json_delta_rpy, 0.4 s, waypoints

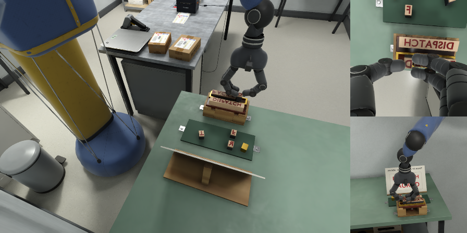R 874 166 96, 7 -17 -98, -97 -25 -3, 10, tips 0 -18 159, 15 15 161, -15 15 160. Base. Camera 989 -377 589, -40 51 -76, 82 57 -5

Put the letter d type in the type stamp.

{"arm": {"position": {"x": -1.5, "y": 2.5, "z": -3.7}, "rotation": {"roll": 1.8, "pitch": 0.5, "yaw": -0.2}, "grip": 0.00, "thumb": {"thumb_x": 0.0, "thumb_y": 7.2, "thumb_z": -4.1}, "index": {"index_x": 0.0, "index_y": -6.7, "index_z": -3.1}, "middle": {"middle_x": 0.0, "middle_y": -5.7, "middle_z": -2.7}}, "base": {"forward": 0.0, "left": -0.1, "turn_left": 0.0}}
